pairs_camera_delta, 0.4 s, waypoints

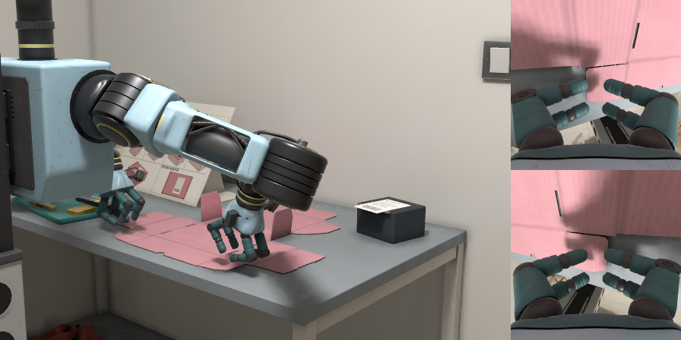R -47 180 1427, -27 86 43, 69 48 -54, 18, tips 19 -17 109, 19 17 109, -19 17 109, -19 -17 109. L -309 134 1661, 27 96 -4, 69 -22 -69, 17, tips 19 17 109, 19 -17 109, -19 -16 109, -19 16 109. Base. Camera 485, 0 -98 -20

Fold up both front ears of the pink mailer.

R: position x=+2 y=+22 z=+2 grip=-1 thumb thumb_x=+0 thumb_y=+0 thumb_z=+0 index index_x=+0 index_y=+0 index_z=+0 middle middle_x=+0 middle_y=+1 middle_z=+0 ring ring_x=+0 ring_y=+0 ring_z=+0 | L: position x=+0 y=+22 z=+3 rotation rx=+0.0 ry=+0.5 rz=+0.1 grip=+1 thumb thumb_x=+0 thumb_y=+0 thumb_z=+0 index index_x=+0 index_y=+0 index_z=+1 middle middle_x=+0 middle_y=+0 middle_z=+0 ring ring_x=+0 ring_y=+0 ring_z=+0 | base forward=+0 left=+0 turn_left=+0.0
